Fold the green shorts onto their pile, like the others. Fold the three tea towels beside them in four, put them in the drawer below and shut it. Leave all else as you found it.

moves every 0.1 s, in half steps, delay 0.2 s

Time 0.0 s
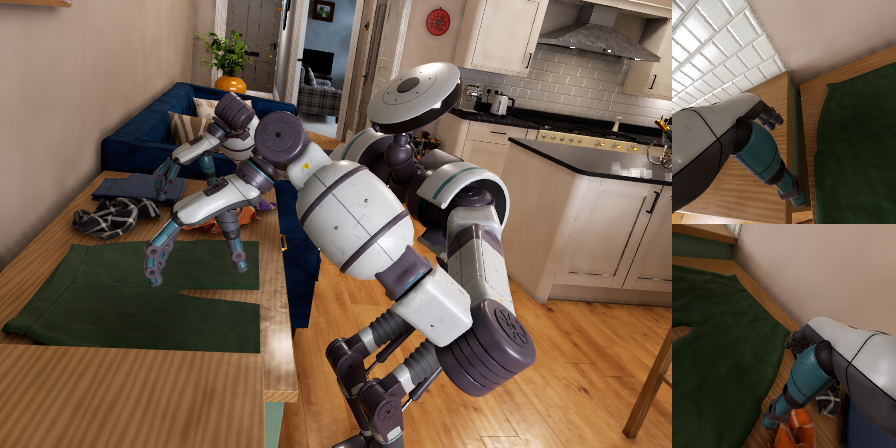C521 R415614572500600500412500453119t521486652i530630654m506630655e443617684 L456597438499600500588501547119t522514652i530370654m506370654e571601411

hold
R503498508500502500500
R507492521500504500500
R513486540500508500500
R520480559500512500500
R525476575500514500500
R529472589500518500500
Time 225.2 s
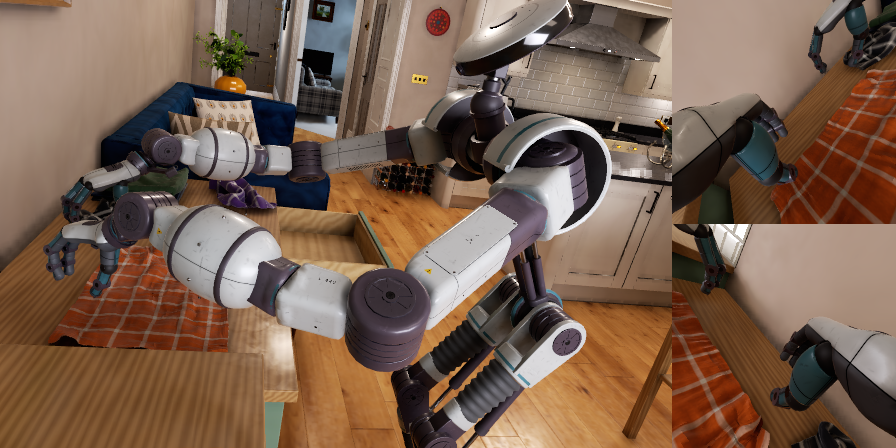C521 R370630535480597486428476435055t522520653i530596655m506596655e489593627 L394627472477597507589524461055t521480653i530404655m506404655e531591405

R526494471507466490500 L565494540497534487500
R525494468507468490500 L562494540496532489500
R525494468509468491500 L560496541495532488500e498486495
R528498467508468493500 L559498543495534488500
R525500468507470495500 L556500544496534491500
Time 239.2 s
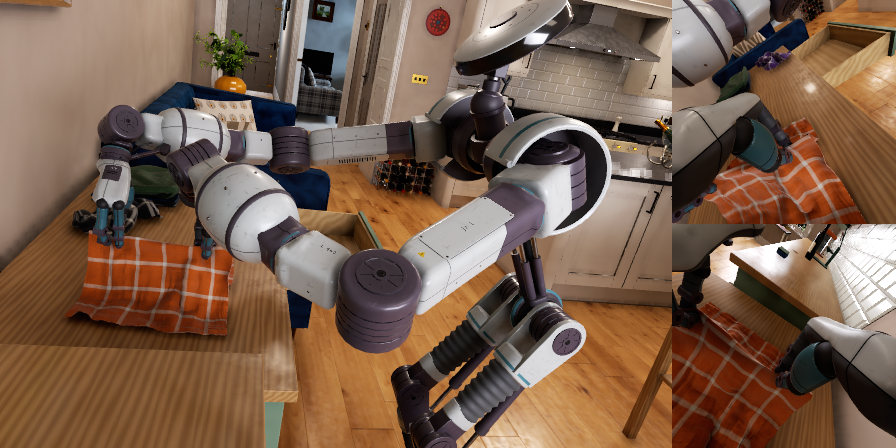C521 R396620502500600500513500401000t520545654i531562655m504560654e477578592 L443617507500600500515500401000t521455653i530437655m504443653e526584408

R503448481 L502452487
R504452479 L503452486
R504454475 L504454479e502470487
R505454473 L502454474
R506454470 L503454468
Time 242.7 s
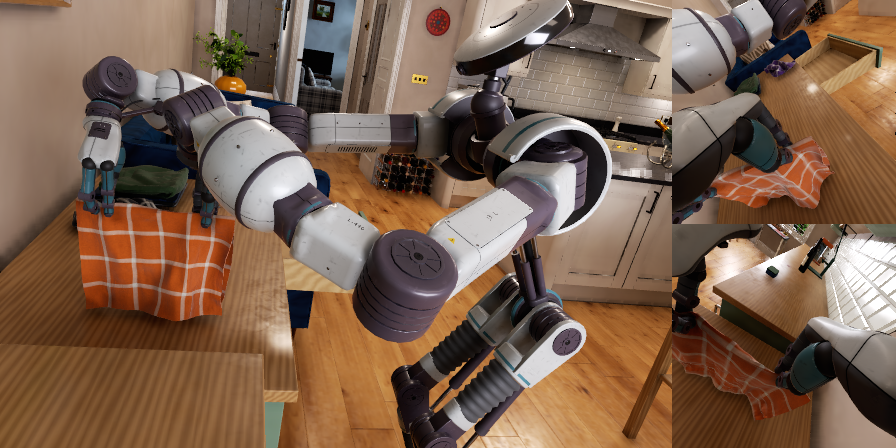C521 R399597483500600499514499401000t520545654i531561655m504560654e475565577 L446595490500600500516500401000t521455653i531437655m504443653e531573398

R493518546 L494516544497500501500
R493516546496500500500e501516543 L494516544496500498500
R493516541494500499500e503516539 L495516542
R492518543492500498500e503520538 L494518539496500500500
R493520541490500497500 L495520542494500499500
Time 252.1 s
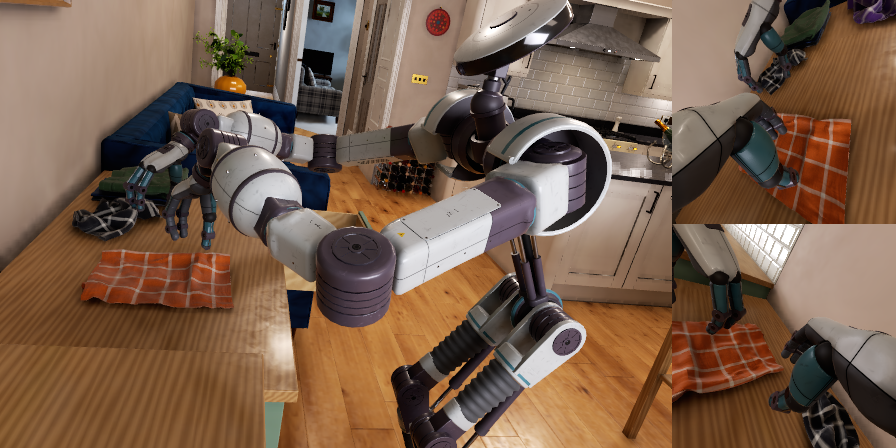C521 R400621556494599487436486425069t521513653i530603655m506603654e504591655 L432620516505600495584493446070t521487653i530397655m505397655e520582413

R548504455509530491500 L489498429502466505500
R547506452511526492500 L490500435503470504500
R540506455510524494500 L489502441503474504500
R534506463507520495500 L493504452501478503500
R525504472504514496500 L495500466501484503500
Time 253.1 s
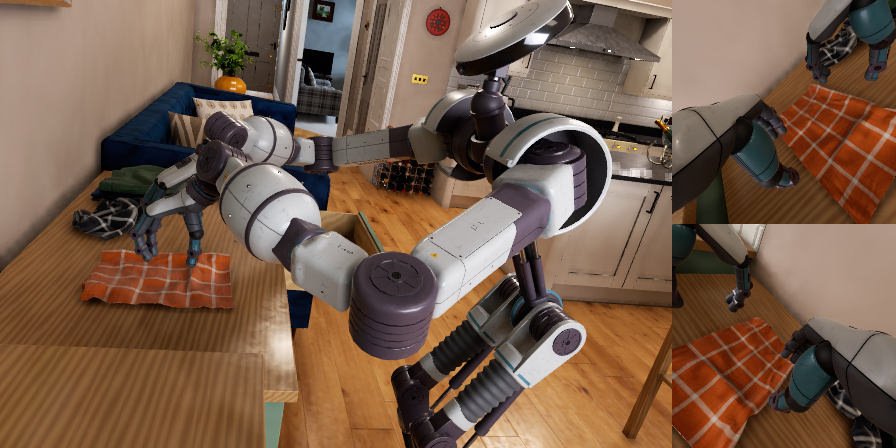C521 R417623541500600500413500451069t521513653i530603655m506603654e500592649 L428620492500600500598500481070t521487653i530397655m505397655e530583402

hold
R498504499500502500500 L496504504500498500500
R495510497 L490510511
R494518495500504500500 L486518515500496500500e486502515
R492524494501506498500 L482522518500494500500
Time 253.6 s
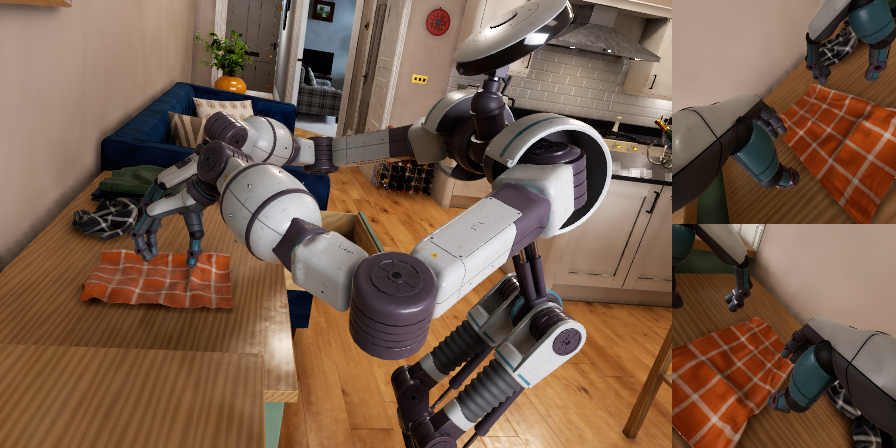C521 R417623541500600500412500452069t521513653i530603655m506603654e500593649 L427621493500600500598500482070t521487653i530397655m505397655e530584403

R493530492501506498500 L481528520500492500500
R491532491500508500500 L480534521500492500500
R493536492500508500500 L481536520500492500500
R494536495502508501500 L485536517500492500500
R496538496502508501500e502510492 L489538512499490502500
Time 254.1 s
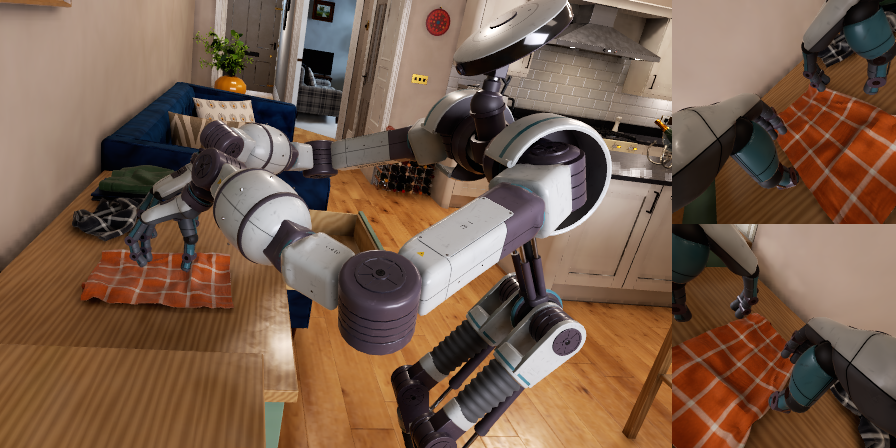C521 R415631539501600500410501457069t521513653i530603655m506603654e500597645 L422628498500600501599500489070t521487653i530397655m505397655e525587409

R497538496500508500500 L496540509499492502500
R500538496500506500500 L499540506500494500500
R502542496 L501542503
R499538497500502500500 L499538502
R499532497 L499534502499498502500e503510504
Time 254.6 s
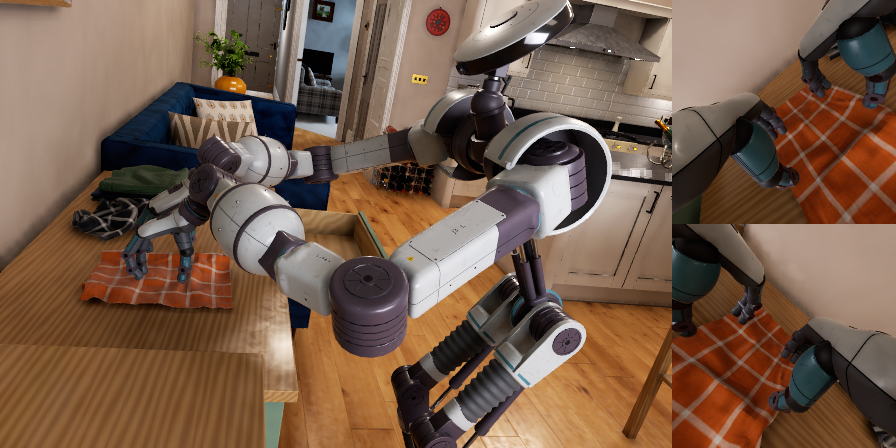C521 R414641538501600501407501462069t521513653i530603655m506603654e501601643 L421639501500600500600500495070t521487653i530397655m505397655e525592413

R501526498 L499528502
R500518500 L501518503
hold
R500502500 L500502500
hold
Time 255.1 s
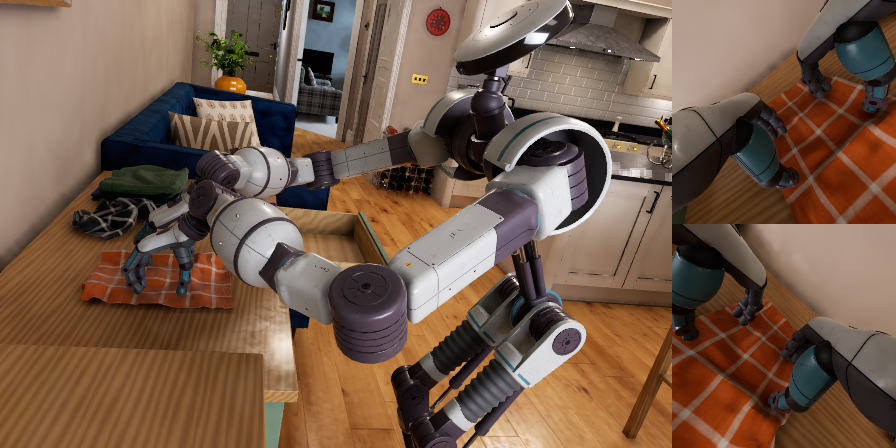C521 R414647538501600500407501463069t521513653i530603655m506603654e502603642 L420645501500600500600500496070t521487653i530397655m505397655e526595414

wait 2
R500504500 L500504500
R500508500 L500506500
R500510500 L500510500
R500508500 L500508500
R500508500 L500510500
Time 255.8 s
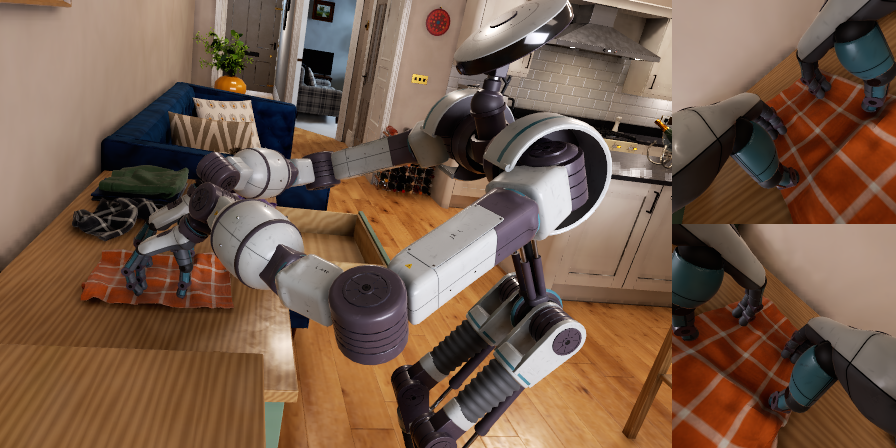C521 R414648538501600500407501463069t521513653i530603655m506603654e502604642 L420646501500600500600500496070t521487653i530397655m505397655e526595414

R500510500 L500508500
R500510500 L500510500
R500510500 L500512500i500499499
hold
Rt500499500
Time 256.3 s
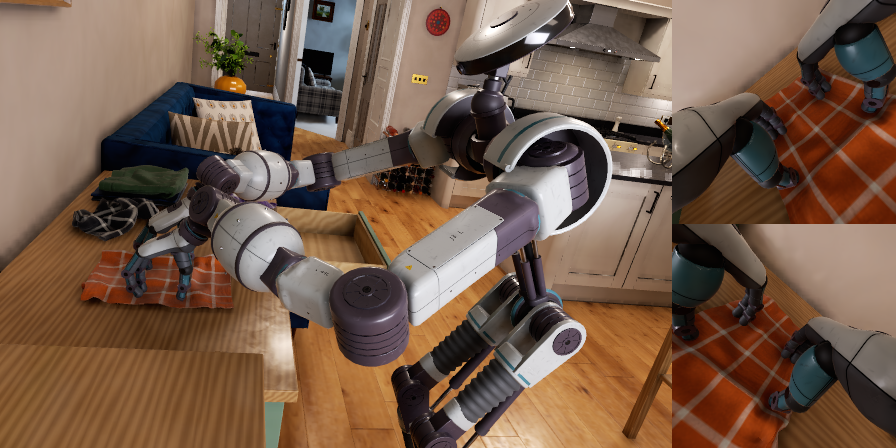C521 R414650538500600500407501463069t521513653i530603654m506603654e503604642 L420647501499600500600501496070t521487653i530397655m505397654e526596414

Lm501499500
Rm500501501 Lt501500500
Rt500503500i501498500m500499500 Lt501498500i500502500m501501500
Rt500506500i500495500m500495500 Lt500495500i500506500m500505500
hold
Ri500495500m500495500 Li500505500m500505500
R499510502t501505500i500495500m500495500 L501510498t501495500i500505500m500505500
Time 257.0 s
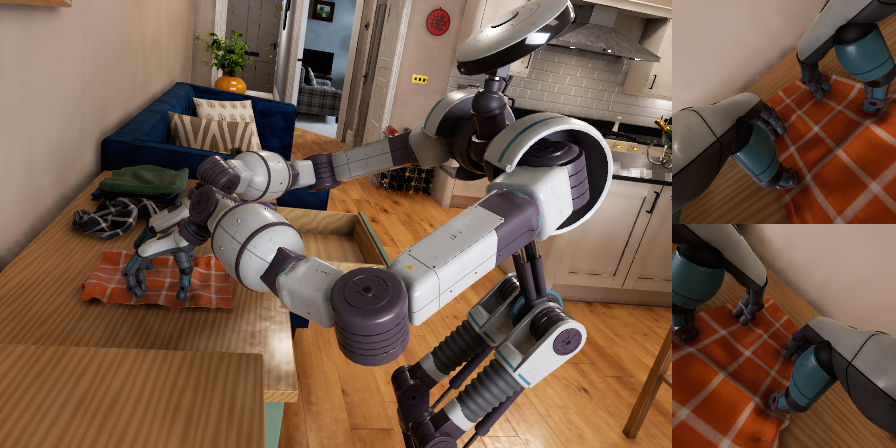C521 R414650537501600500407501463064t521515653i530600654m506600654e503605642 L420647501499600500600501496065t521486653i530401654m506400654e526596415

Ri500495500
Ri500495500m500495500 Lt501495500i500504500m500504500
Rt500504500i500495500m500496500 Li500504500m500504500
Rt500505500i500495500m500496500 Lt500495500i500504500m500504500
Ri500495500m500496500 Li500504500m500504500
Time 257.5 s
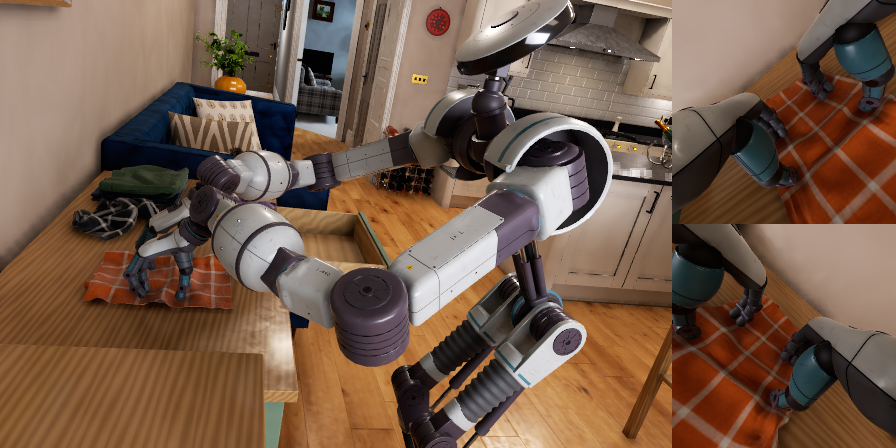C521 R414650538501600500407501463056t521518653i530594655m506594654e503604642 L421647501499600500600501496057t521483653i530405654m506406654e526596414

Rt500505500i500495500m500496500 Lt500495500i500504500m500504500
Rt500505500i500495500m500496500 Lt501495500i500504500m500504500
Ri500495500m500496500 Lt501495500i500504500m500504500
Rt501505500i500495500m500496500 L498512499t501495500i500504500m500504500
Rt501505500i500495500m500496500 Lt500494500i500504500m500504500
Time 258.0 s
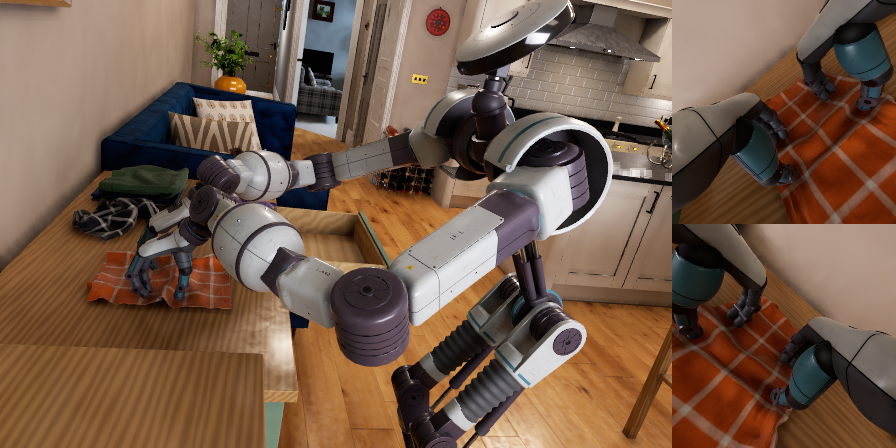C521 R414650538501600500407501463047t521522653i530589655m506589654e503604642 L421647501499600500600501496049t521480653i530410654m506411654e526596414

Rt501505500i500495500m500496500 L498510499i500504500m500504500
Rt500505500i500494500m500496500 Lt501494500i500504501m500504501
Rt500506500i500494500m500496500 Lt501494499i500504500m500504500
Rt500506500i500494500m500496500 Lt501494500i500505500m500505500
Rt500506500i500493500m500496501 L501512498t500495500i500506500m500505500
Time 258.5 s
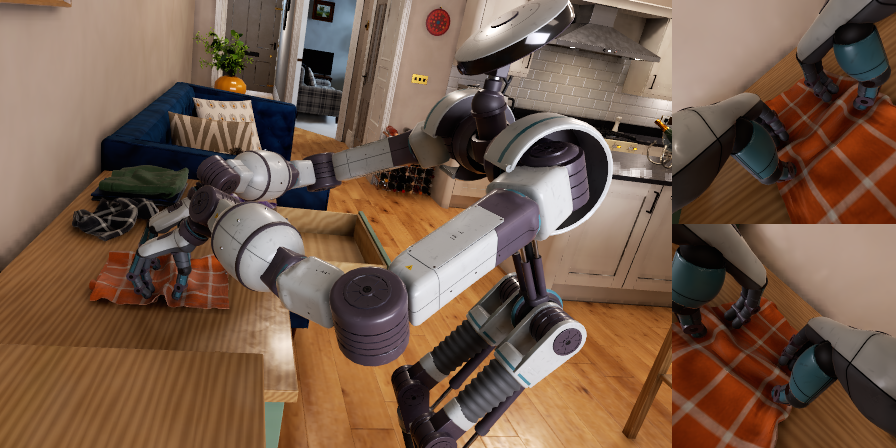C521 R414650537501600500407501463036t521526653i530583655m506583654e503604642 L420647501499600500600501495039t521475653i530415655m506416655e526596415

R499510502t500506500i500493500m500496501 Lt500496500m500505500
Rt500506500i500493499m500495500 Lt500495500i500506500m500505500
Rt500506499i500492499m500494499 Lt500495500i500507500m500505500
Rt500506499i500492499m500494499 Lt500495500i500507499m500505500
Rt501506500m500495500 Lt500494500i500508499m500505500
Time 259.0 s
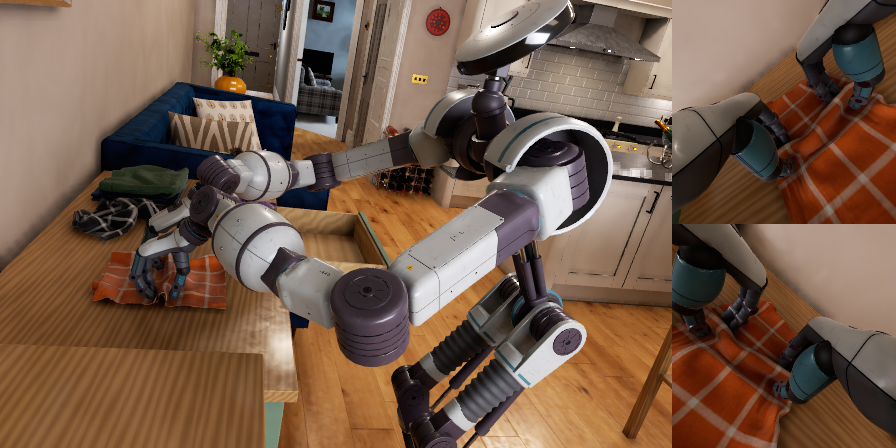C521 R414650537500600500407500463021t521534654i530576655m506576655e503605642 L420647501499600500600501495026t521468653i530421655m506424655e526596414

Ri500499499m500496500 Lt500494500i500508499m500506500
R501512503t500504500m500495500 L499510497t500494500m500505500
Rt500506500m500495500 Lt501494500i500506500m500506500
R498510504t500506500m500495500 Lt501493500i500506500m500506500
Rt501508498i499497499m500497499 L499512497t501493500i500506500m500506500
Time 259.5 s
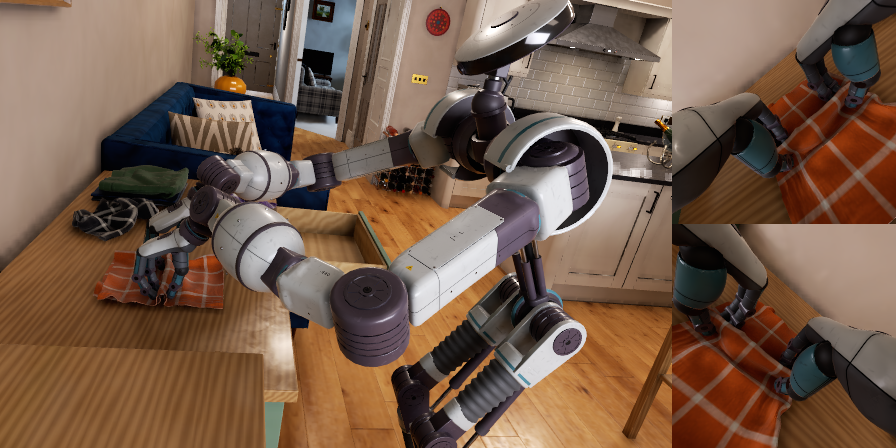C521 R414650537500600500407500463011t521539653i530572654m506570655e503605642 L420647501499600500600501495011t521462654i530430655m506431655e526596415

Rt502522493i499486496m500492496 Lt500493499i500507499m500502499
Rt504534486i499478492m501488494 Lt501490498i499506498m500504498
Rt504535484i499477490m501487493 L502512496t502476492i499515494m500510495
R498510504m501488494 Lt504463485i498523489m501514493
Lt505461482i498526487m501515492
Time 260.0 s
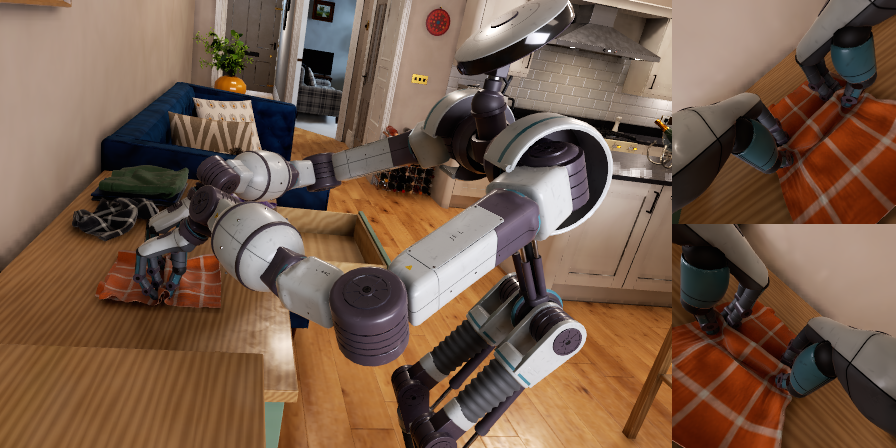C521 R414650537500600500407500463000t523547652i530567653m506566654e503605642 L420647501499600500600501495003t521458654i530435655m506434655e526596415

hold
R497512505501502498500t505533485
hold
Rm501488494
R498510504 L498512495t504462483m501514493
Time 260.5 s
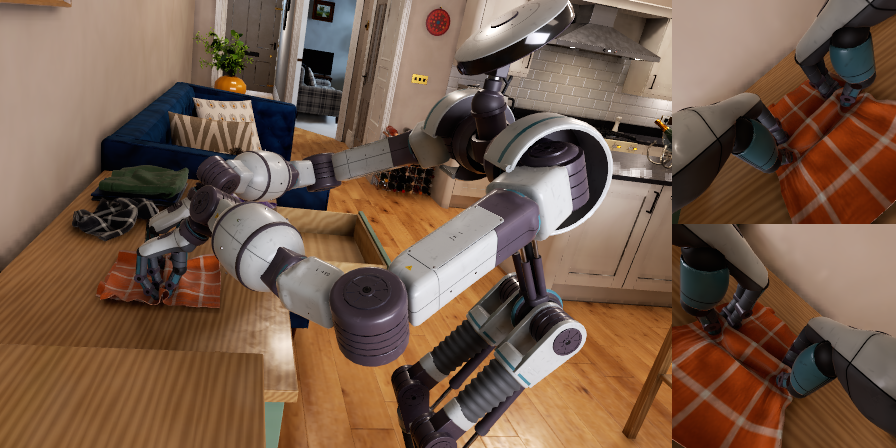C521 R414650537501600500407501463000t521547652i525568653m506566654e503605642 L421647502499600500600501495000t522455653i530435655m506436654e526596415

hold
R498512504
Li498527487
L500512496
R498510504
hold
hold
hold
R498512504
hold
R498510504
hold
hold
hold
hold
R498512504
hold
hold
R498510504
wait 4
R498512504
hold
hold
R498506504 L498508495
R498502504 L498504495
R497494505 L499494493
R498484504500500500500 L501484494
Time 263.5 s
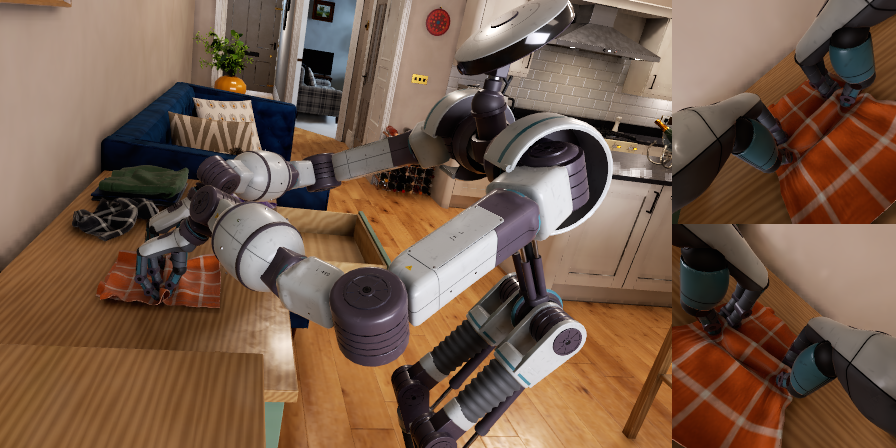C521 R414650537501600500407501463000t521547652i525568653m507566654e503605642 L420647502499600500600501495000t522455653i530435655m505437654e526596415

R498474504 L500476496
R499468506 L500472496498500499500
R499468506 L500468496
R497468505 L500468496
R497468505 L500470496
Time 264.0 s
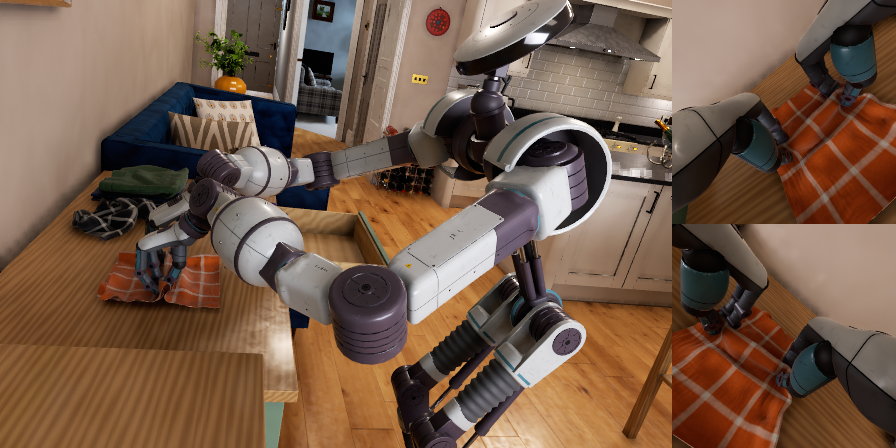C521 R414643537501600500407501463000t521547652i525568653m507565654e502603642 L420641501500600500600500495000t522455653i530435655m505438654e525594414

R497468505 L500472496499500497500
R497472505 L501474494e494480495
R497474505 L499476493
R497480505 L499482493
R497486505 L500490496
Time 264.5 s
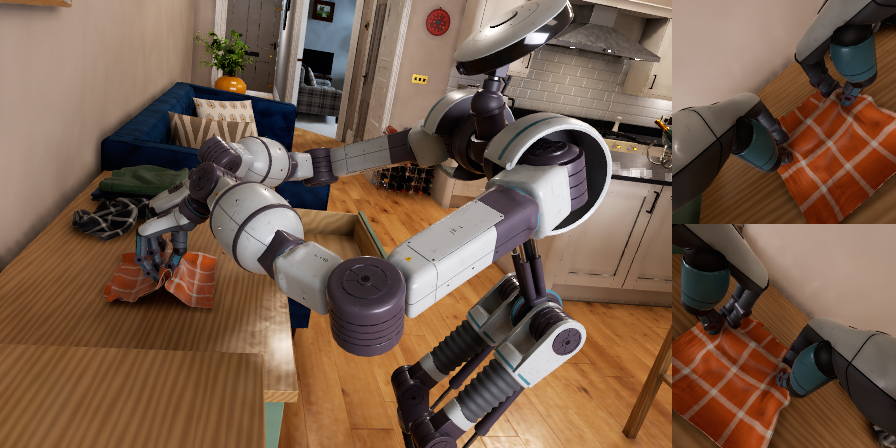C521 R414636537501600500407501463000t521547652i525568653m507565654e500600642 L420634501500600500600500495000t522455653i530435655m505438654e523590413

R497492505 L500494496
hold
hold
hold
R498492504 L500492496
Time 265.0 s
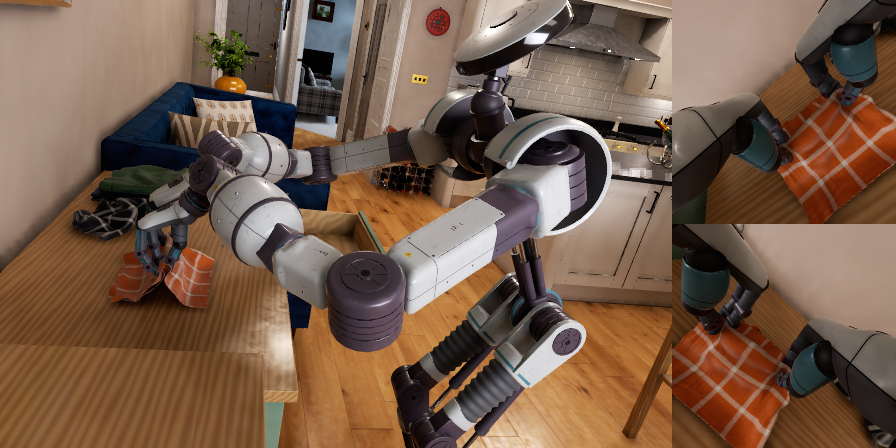C521 R414634537501600500407501463000t521547652i525568653m507565654e500599642 L420631501501600500600499495000t522455653i530435655m505438654e523589413

R498480504499498502500 L500482496500502500500
R499466502499496502500e494480508 L499470497500504500500
R499458502502494501500 L500460500498506499500
R500448500502494501500 L500450500498506499500
R501442498500492500500 L500444500500508500500
R504438500 L502438501e493466492
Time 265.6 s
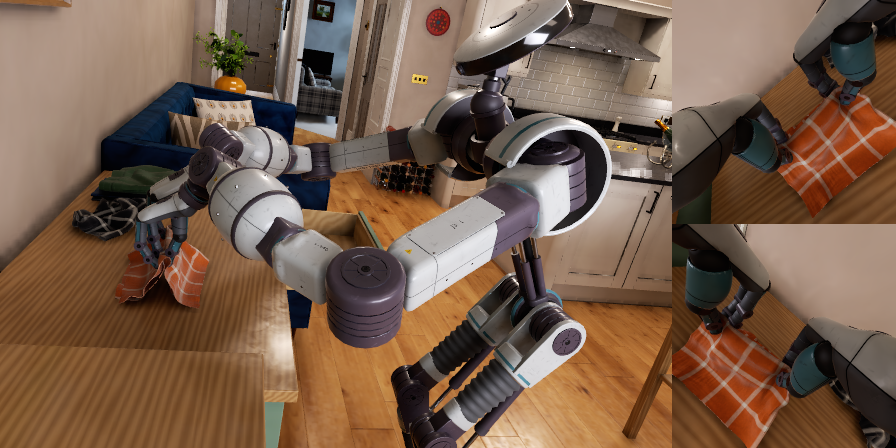C521 R414627537500600500408500460000t521547652i525568653m507565654e498595643 L420624502501600500600499492000t522455653i530435655m505438654e522586413

R506434501 L504434500
R512432504 L511434501
R518436505500500500500 L517436502
R522442505e495472511 L523444503
R527454505 L525454504
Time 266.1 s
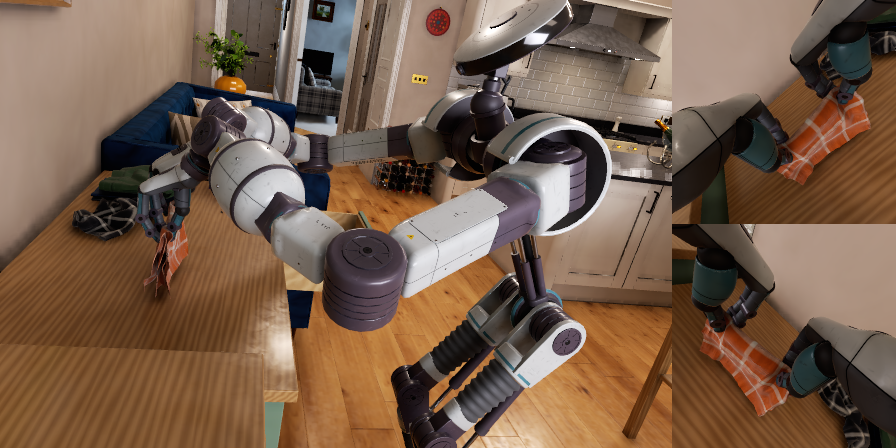C521 R416610537500600500409500458000t521547652i525568653m507565654e495589643 L422608502500600500599500489000t521455653i529435655m505438654e520578412

R530466506 L530466504
R535478506 L534476504
R541482507 L541482507e510488485
R549484509 L547486508
R557488511 L558486509
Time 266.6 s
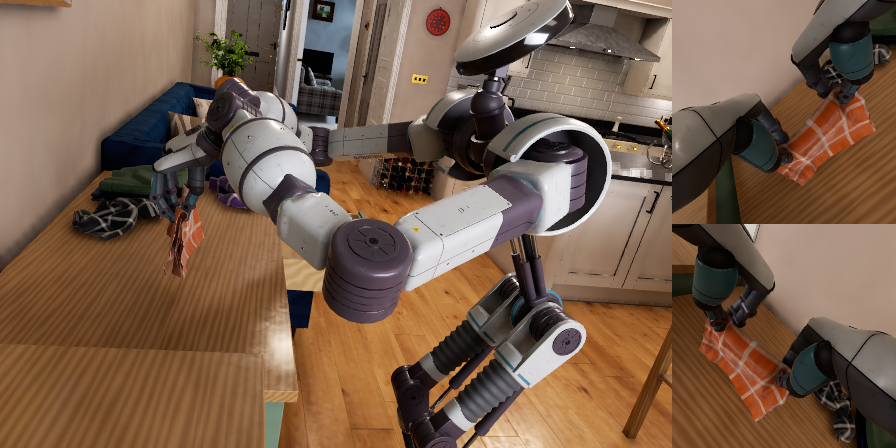C521 R424600538499600500409499458000t521547652i525568653m507565654e496585647 L430598503500600500599500489000t521455653i529435655m505438654e521574409

R564492510 L563490509
R563492509 L561492508
R555494510 L555494510
R543498508 L544498506498502499500e508496488
R530500506e508494515 L531500505e504494491
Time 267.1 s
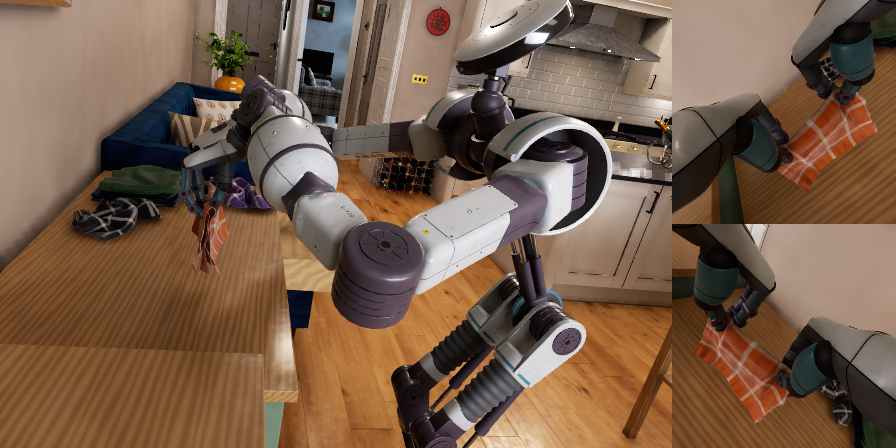C521 R439597541499600500409499458000t521547652i525568653m507565653e500585653 L445595506500600500599500489000t521455653i529435655m505438654e525575405

R516502504 L517500502
hold
hold
hold
hold
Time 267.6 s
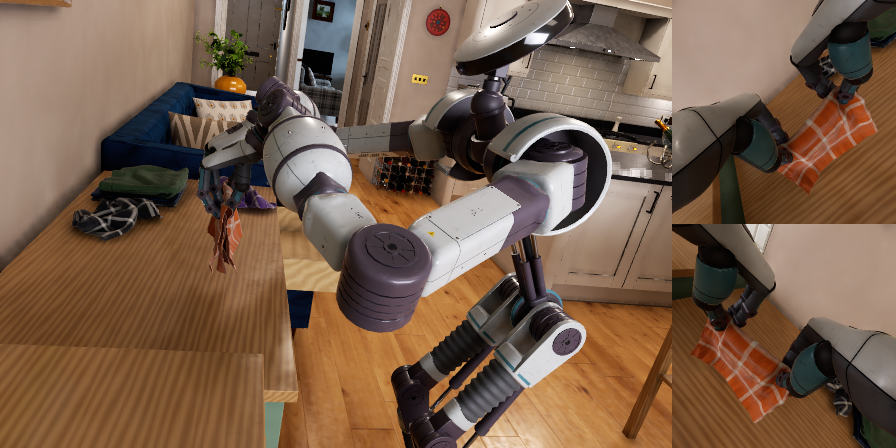C521 R445597542499600500409499458000t521547652i525568653m507565654e501585656 L451595507500600499599500489000t521455653i529435655m505438654e526574404

hold
hold
hold
hold
B496499500
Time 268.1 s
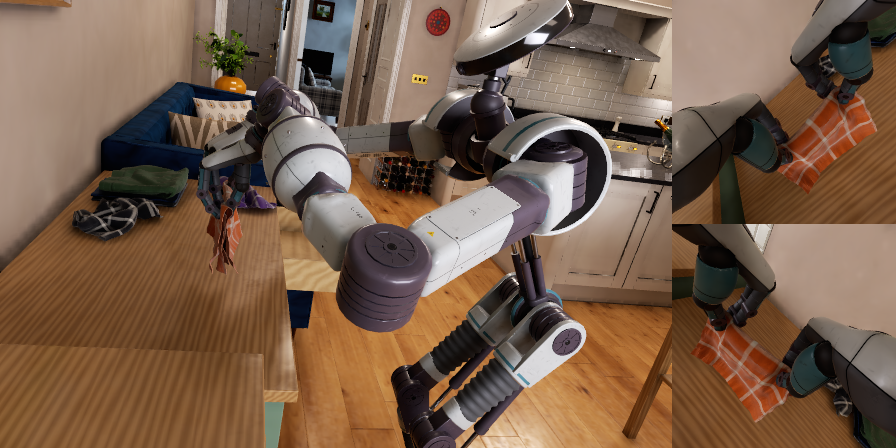C521 R445597542500600500409500458000t521547652i525568653m507565654e501585656 L451595507500600499599500489000t521455653i529435655m505438654e526574404

B487495500
B475490500
B462486499
B451482499
B444480499
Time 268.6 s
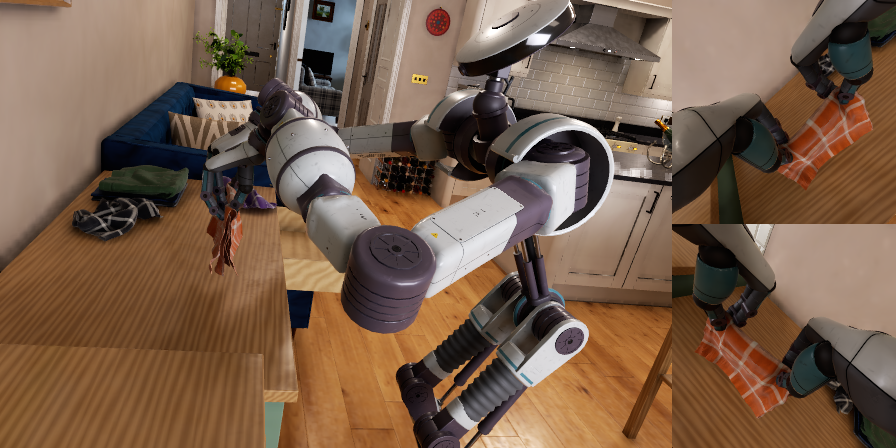C521 R450598545500600501409500458000t521547652i525568653m507565654e510584660 L456596510501600500599499489000t521455653i529435655m505438654e534574409

R504496502 B441478500
B440478499
B442479499
B448481499
B457484500
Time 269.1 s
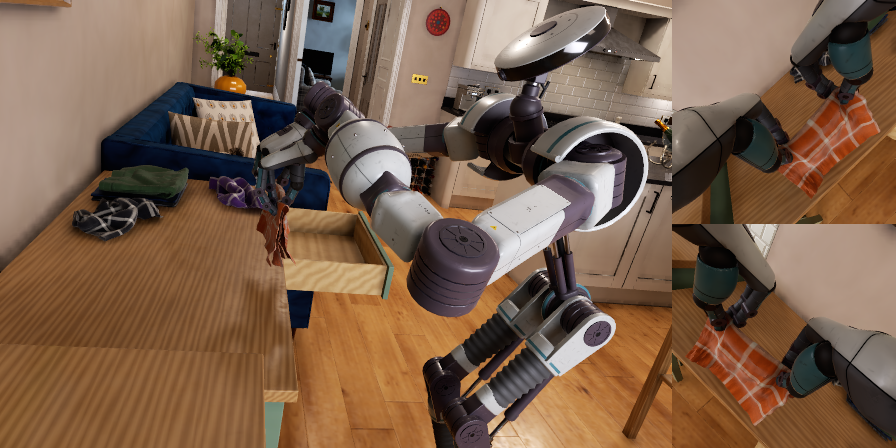C521 R482597564500600500409500458000t521547652i525568653m507565654e538585677 L487595528500600499599500488000t521455653i529435655m505438654e562574425

B467488500
B480492500
B492496500
B499498500
B501496499
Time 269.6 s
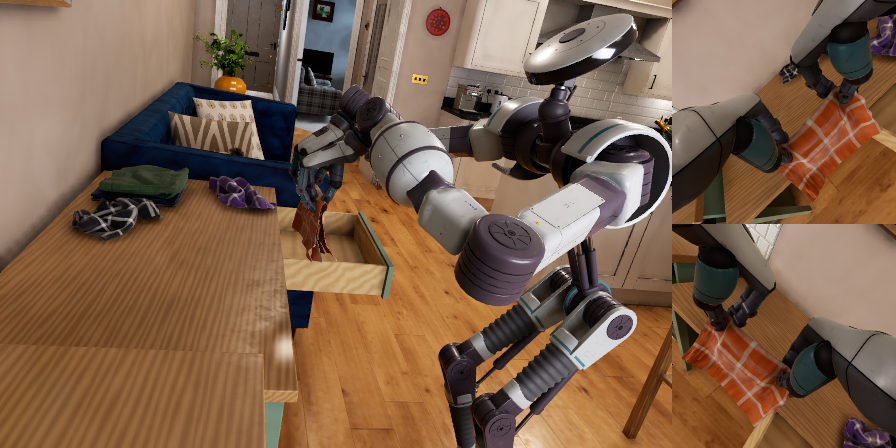C521 R496596572499600500409499458000t521547652i525568653m507565654e553585685 L502595537500600499599500488000t521455653i529435655m505438654e576574434

L498502499 B500491500
B498487500
B497483500
B497480499
B497477500
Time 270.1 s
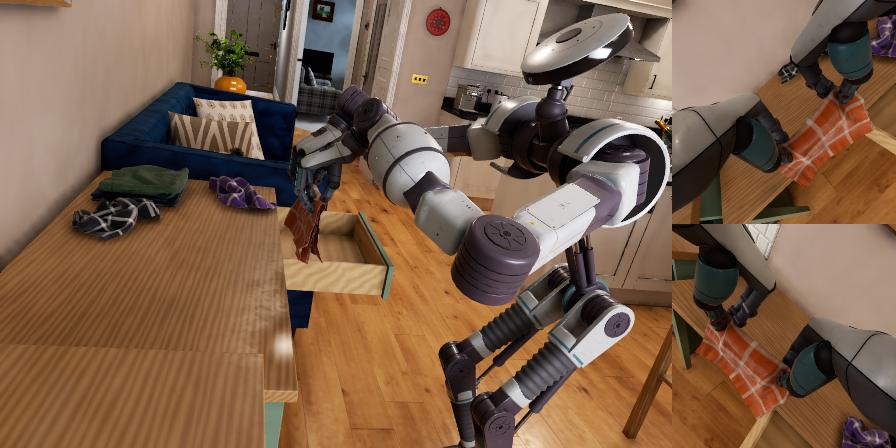C521 R495597576500600500409500458000t521547652i525568653m507565654e552584690 L500595540500600500599500488000t521455653i529435655m505438654e575574439

B497474500
B497472500
B497469500
B497467500
B496465500
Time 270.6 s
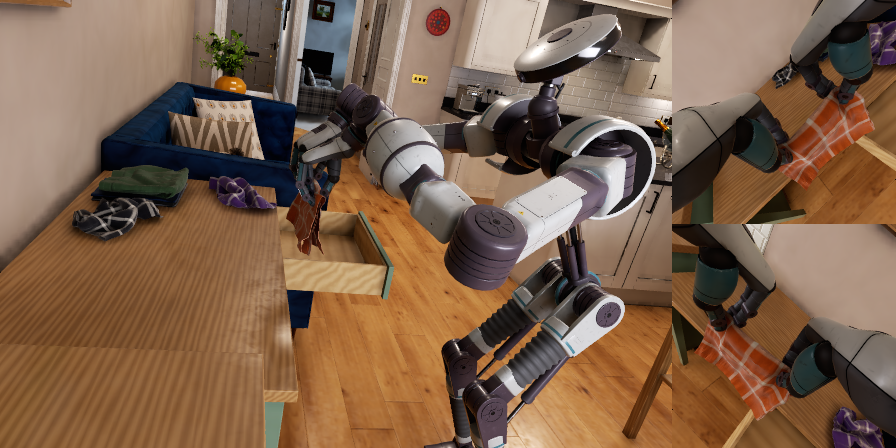C521 R494597589500600500409500458000t521547652i525568653m507565654e551585704 L500595554500600499599500488000t521455653i529435655m505438654e574574453

B496463500
B496461500
B496460500
B496460500
B496460500
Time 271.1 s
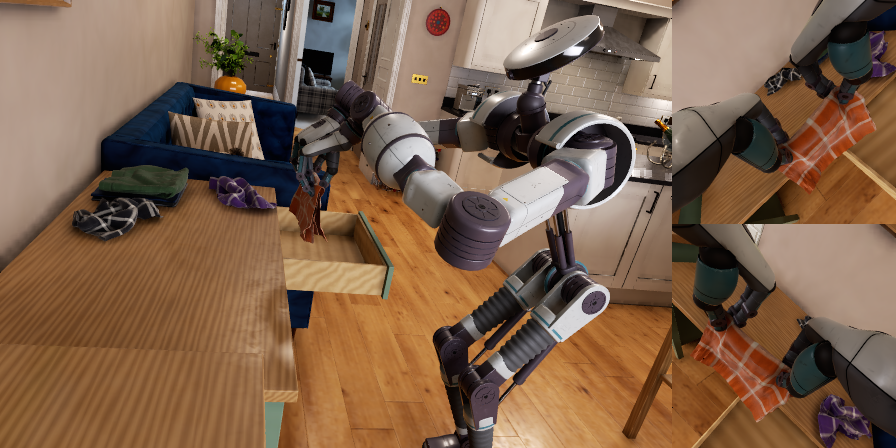C521 R493597609500600500409500458000t521547652i525568653m507565654e550585724 L499595573500600499599500488000t521455653i529435655m505438654e573574472

B496460500
B496460500
B496461499
B496462499
B496463500
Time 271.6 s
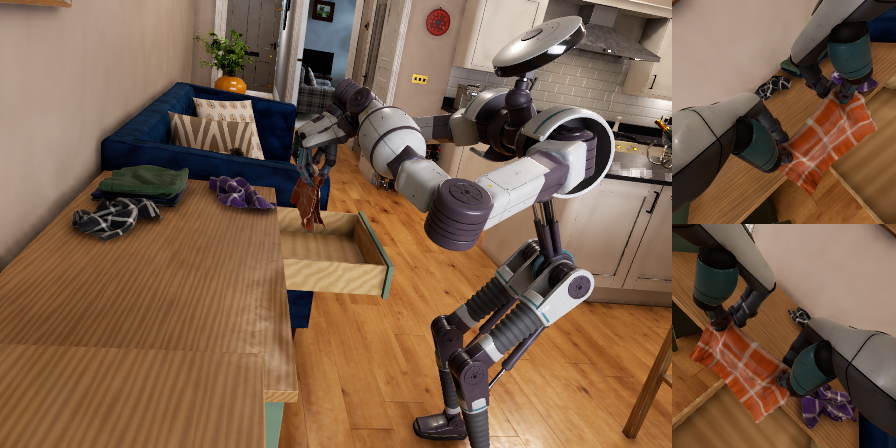C521 R492597630500600500409500458000t521547652i525568653m507565654e549585745 L497595595500600499599500488000t521455653i529435655m505438654e572574493

B496464500
B496466500
B496468500
B497471500
B497474500
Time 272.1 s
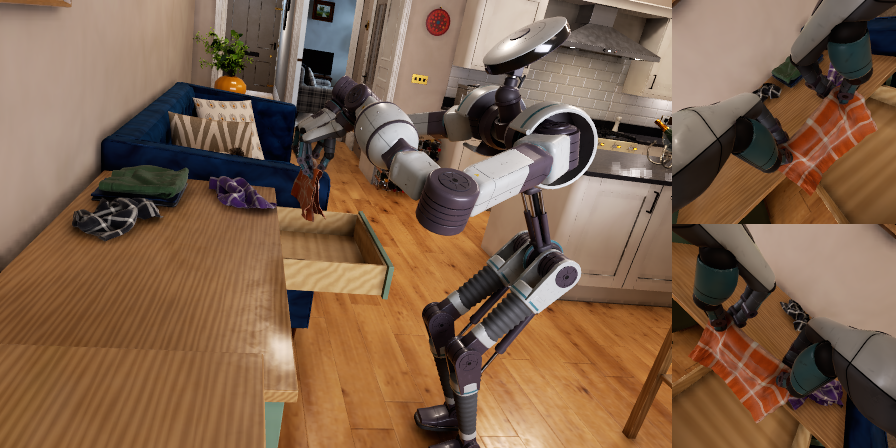C521 R491597649500600500409500458000t521547652i525568653m507565654e548585764 L496595614500600499599500488000t521455653i529435655m505438654e571574512

B498477500
B498480500
B498483500
B498487500
B499491500
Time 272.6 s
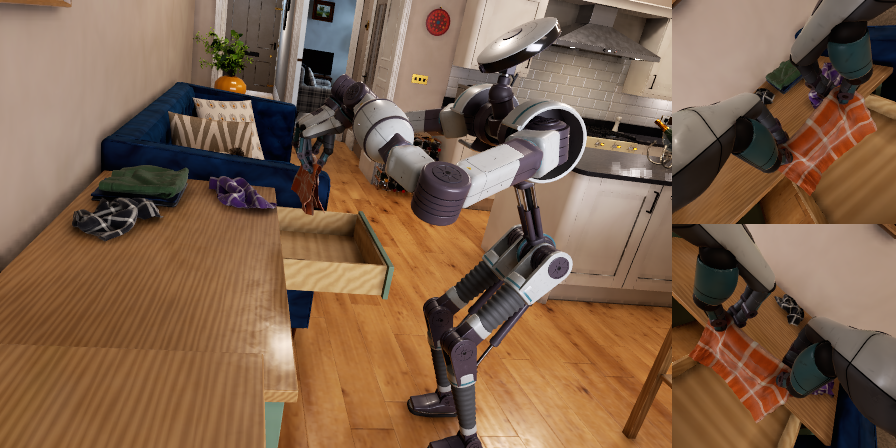C521 R490597662500600500409500458000t521547652i525568653m507565654e548585776 L496595627500600499599500488000t521455653i529435655m505438654e570574524

B500494500
hold
hold
hold
hold
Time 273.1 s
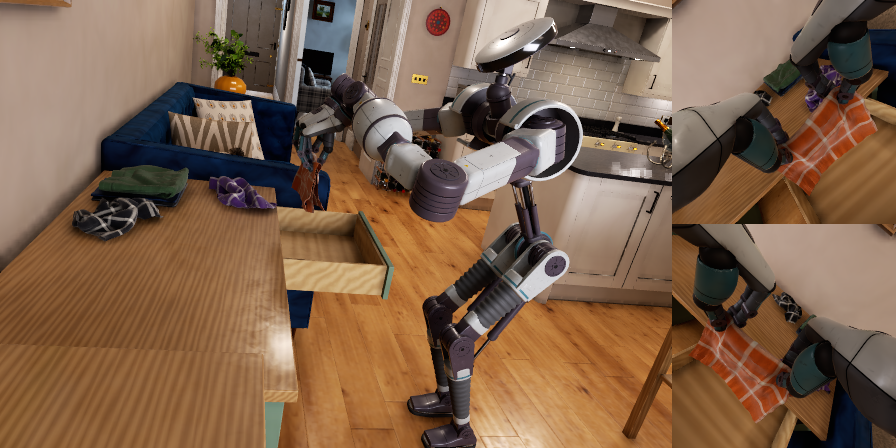C521 R490597665500600500409500458000t521547652i525568653m507565654e547585778 L495595630500600499599500488000t521455653i529435655m505438654e570574527

hold
hold
hold
hold
hold
